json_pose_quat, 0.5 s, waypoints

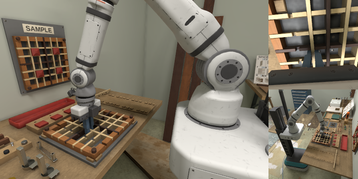R 496 79 23, 0 0 -100, -14 -99 0, 8. Base. Camera 163 481 361, 31 -90 -31, -94 -33 1
{"arm": {"position": [0.496, 0.079, 0.023], "rotation": [0.001, 0.997, -0.071, -0.001], "gripper": 0.008}, "base": [0.000, 0.000, 0.000]}

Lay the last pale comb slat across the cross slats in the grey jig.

{"arm": {"position": [0.495, 0.079, 0.037], "gripper": 0.016}}
